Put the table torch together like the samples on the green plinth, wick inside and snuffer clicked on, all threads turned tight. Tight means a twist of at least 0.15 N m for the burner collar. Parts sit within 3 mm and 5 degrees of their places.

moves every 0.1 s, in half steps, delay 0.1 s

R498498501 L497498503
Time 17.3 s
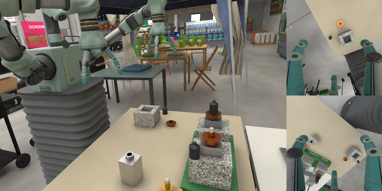C519 R457534415500600500527500596142t500418647i571541647m429541647e399476375 L519530493500600500473500404142t500582647i571459647m429459647e487486554

B502495504
B509484513
L499498498 B516471524
R503502488 B520464530
B520465529
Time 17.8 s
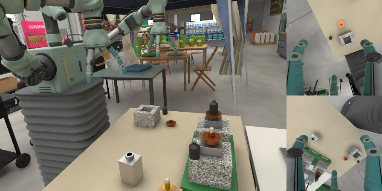C519 R464534410500600500522500598142t500418647i571541647m429541647e409476365 L522530491500600500479500402142t500582647i571459647m429459647e486486548

B515474521
B507488510
hold
hold
hold
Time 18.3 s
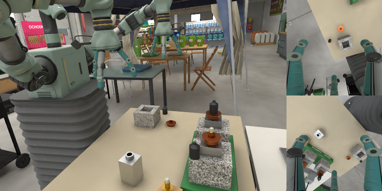C519 R469533406500600500518500598142t500418647i571541647m429541647e416475359 L524529490500600500482500402142t500582647i571459647m429459647e486486548

hold
hold
hold
hold
hold
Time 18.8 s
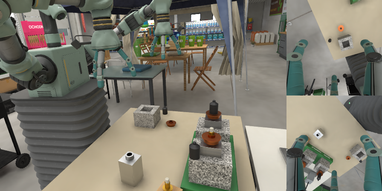C519 R470534403499600501518499598142t500418647i571541647m429541647e416476359 L525530487500600501482500402142t500582647i571459647m429459647e486486545

hold
hold
hold
R499498496t500501500i499500500m501500500 L498496500t500499500i499501500m501501500
R487496485t500509500i492496500m508496500 L495488505t500491500i492505500m508505500
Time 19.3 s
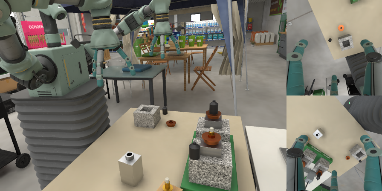C519 R470534405500600500518500598142t500418647i571541647m429541647e416476359 L524530489500600500482500402142t500582647i571459647m429459647e486486546

R474492471t500512500i490494500m510494500 L486476515t500488500i490506500m510506500
R456486453498502501500t500511500i491494500m509494500 L469480536t500489500i490505500m510505500
R441484435t500507499i491495499m509495499 L454490555t500492500i490505500m509505500
R429480418497502503500t500506500i491495500m509495500e423526461 L439510576t500494500i490505500m510505500
R422478406497502505500t500505500i491495500m509495500e413534459 L430528588t500495500i491506500m509506500
